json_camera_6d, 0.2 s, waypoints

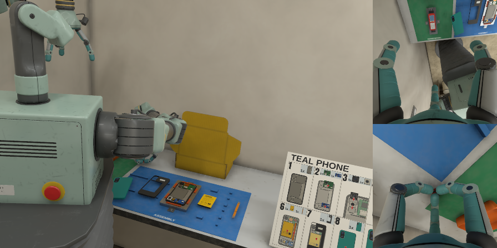R -196 174 1438, -7 94 33, -97 -14 18, 8, tips 0 -12 132, 10 6 132, -11 6 132. L -410 -237 1094, -8 94 33, 99 5 9, 142, tips 0 82 147, 71 -41 147, -71 -41 147. Base. Camera 666, 7 -94 -33
{"right": {"position": [-0.196, 0.174, 1.438], "rotation": [-0.212, 0.308, -0.927, -0.974, -0.139, 0.176], "gripper": 0.008, "thumb": [0.000, -0.012, 0.132], "index": [0.010, 0.006, 0.132], "middle": [-0.011, 0.006, 0.132]}, "left": {"position": [-0.410, -0.237, 1.094], "rotation": [-0.067, -0.335, 0.940, 0.995, 0.049, 0.088], "gripper": 0.142, "thumb": [0.000, 0.082, 0.147], "index": [0.071, -0.041, 0.147], "middle": [-0.071, -0.041, 0.147]}, "base": [0.000, 0.000, 0.000]}

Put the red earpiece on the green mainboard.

{"right": {"position": [-0.187, 0.157, 1.425], "rotation": [-0.143, 0.316, -0.938, -0.987, -0.117, 0.111], "gripper": 0.000, "thumb": [0.000, -0.010, 0.131], "index": [0.006, 0.004, 0.129], "middle": [-0.007, 0.004, 0.129]}, "left": {"position": [-0.410, -0.237, 1.094], "rotation": [-0.067, -0.335, 0.940, 0.995, 0.049, 0.088], "gripper": 0.142, "thumb": [0.000, 0.082, 0.147], "index": [0.071, -0.041, 0.147], "middle": [-0.071, -0.041, 0.147]}, "base": [0.000, 0.000, 0.000]}
